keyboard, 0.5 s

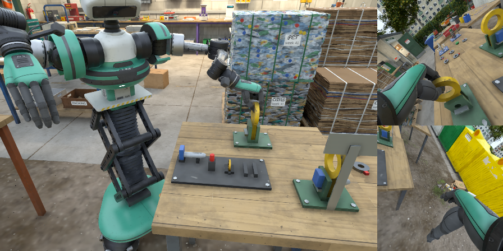R -340 235 502, 0 100 0, 62 0 -79, 96, tips 15 -12 123, 21 106 124, 4 106 125, -13 107 122, -28 104 102. L 258 391 823, 30 95 -5, -95 30 8, 0, tips 16 -44 123, 22 -53 125, 6 -46 124, -10 -43 56, -22 -42 51. Base. Camera 537, -1 49 87, 100 1 0

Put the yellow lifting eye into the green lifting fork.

L> f1 w1 z9 thumb 0 14 2 index 1 -13 1 middle 1 -15 2 ring 0 1 1 little 0 1 2
